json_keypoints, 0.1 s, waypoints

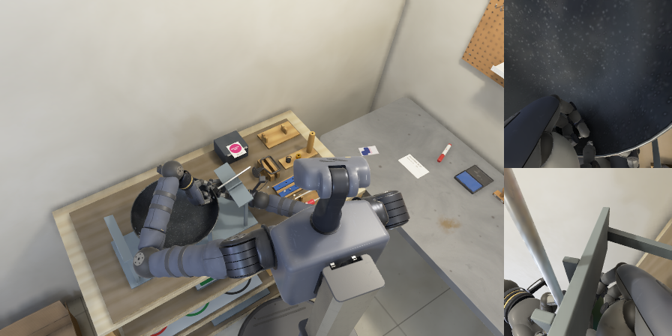R 495 212 178, -27 87 42, 95 31 -4, 0, tips 18 36 107, 20 53 107, 7 45 63, -10 43 56, -22 42 51. L 488 211 181, 29 -81 -50, 57 -28 77, 4, tips 18 -33 106, 18 -61 108, 6 -43 73, -10 -40 65, -22 -40 58. Base. Camera -417 386 1478, 58 -22 -78, -33 -94 2
{"right": {"points": [527.5, 107.5, 127.3, 486.0, 208.5, 178.1, 504.9, 214.7, 177.2], "thumb": [17.7, 35.8, 106.6], "index": [19.6, 53.1, 107.3], "middle": [6.7, 45.3, 63.0], "ring": [-10.3, 43.2, 55.8], "little": [-21.9, 42.0, 51.2]}, "left": {"points": [453.1, 308.8, 241.1, 494.4, 207.8, 189.8, 480.8, 214.3, 171.5], "thumb": [17.5, -33.2, 105.9], "index": [18.5, -60.5, 108.1], "middle": [6.1, -43.4, 72.7], "ring": [-9.5, -40.5, 64.9], "little": [-21.8, -40.2, 58.4]}, "base": [0.0, 0.0, 0.000]}

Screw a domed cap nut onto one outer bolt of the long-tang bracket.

{"right": {"points": [527.6, 109.0, 128.5, 485.7, 210.1, 178.9, 505.0, 216.4, 178.1], "thumb": [18.9, 40.2, 104.0], "index": [19.9, 48.5, 104.7], "middle": [6.7, 44.8, 63.1], "ring": [-10.4, 43.5, 55.4], "little": [-21.4, 41.7, 51.8]}, "left": {"points": [454.1, 308.6, 240.1, 495.5, 207.5, 189.0, 481.7, 214.3, 170.2], "thumb": [17.2, -32.9, 106.3], "middle": [6.1, -43.5, 72.9], "ring": [-9.6, -39.7, 65.8], "little": [-21.0, -39.5, 59.5]}, "base": [0.0, 0.0, -0.001]}
